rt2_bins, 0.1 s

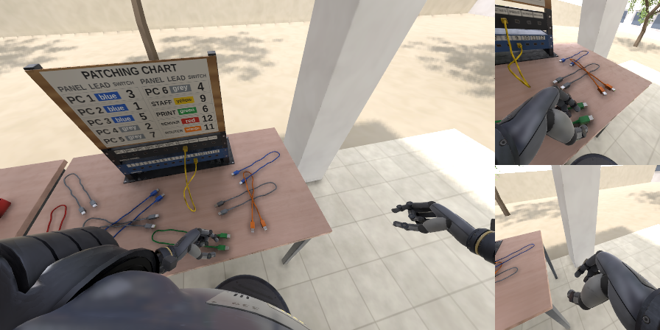R 449 -336 992, 9 64 -77, 99 -14 0, 17, tips 15 25 124, 15 69 126, 6 43 74, -10 40 66, -22 39 60. L 232 183 843, 15 -68 -72, -97 -22 0, 17, tips 15 -24 124, 16 -70 125, 6 -44 74, -10 -40 66, -21 -39 60. Base. Head 18 50. Camera 123 24 1461, 61 20 -76, 31 -95 0

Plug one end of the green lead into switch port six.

0 128 128 128 128 128 128 211 128 128 128 128 128 128 128 128 128 128 128 128 128 128 128 131 123 121 128 128 128 209 128 128 128 128 128 128 128 128 128 128 128 128 128 128 128 128 128 128 128 128
